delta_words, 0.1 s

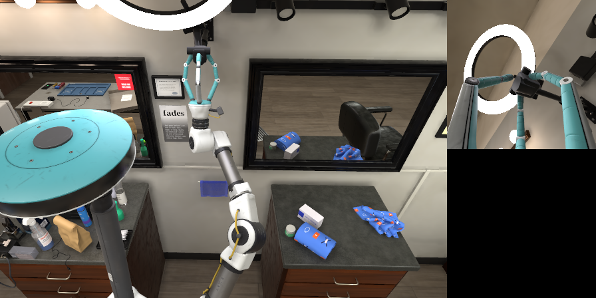R -76 312 889, 1 -94 33, 2 33 94, 43, tips 0 -28 198, 25 11 198, -26 12 198. Camera 2164, 0 61 79, 100 0 0

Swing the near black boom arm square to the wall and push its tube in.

R left 1 down 3 away 47 tipaway 0 close 15t500528492i457486483m542487485
